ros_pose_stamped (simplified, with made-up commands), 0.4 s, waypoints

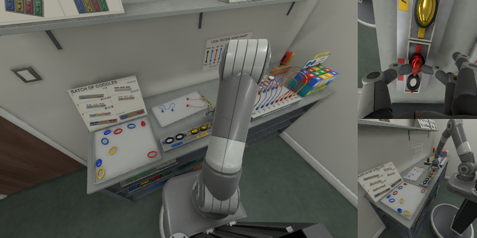R 489 -269 869, 7 2 -100, 96 26 7, 19, tips 0 -24 158, 30 95 176, 0 18 161, -30 95 176. Base. Camera 13 139 1594, 61 -15 -78, -24 -97 0
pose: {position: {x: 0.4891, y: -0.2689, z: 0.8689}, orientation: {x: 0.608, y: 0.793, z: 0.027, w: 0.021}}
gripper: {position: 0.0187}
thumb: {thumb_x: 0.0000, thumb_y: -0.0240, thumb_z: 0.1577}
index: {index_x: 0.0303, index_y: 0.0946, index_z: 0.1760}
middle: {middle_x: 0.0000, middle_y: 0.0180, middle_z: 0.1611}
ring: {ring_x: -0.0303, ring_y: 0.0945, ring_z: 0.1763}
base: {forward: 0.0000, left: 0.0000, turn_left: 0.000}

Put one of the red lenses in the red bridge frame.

pose: {position: {x: 0.4896, y: -0.2689, z: 0.8679}, orientation: {x: 0.609, y: 0.792, z: 0.026, w: 0.023}}
gripper: {position: 0.0227}
thumb: {thumb_x: 0.0000, thumb_y: -0.0266, thumb_z: 0.1577}
index: {index_x: 0.0303, index_y: 0.0949, index_z: 0.1756}
middle: {middle_x: 0.0000, middle_y: 0.0205, middle_z: 0.1611}
ring: {ring_x: -0.0303, ring_y: 0.0941, ring_z: 0.1764}
base: {forward: 0.0000, left: 0.0000, turn_left: 0.001}
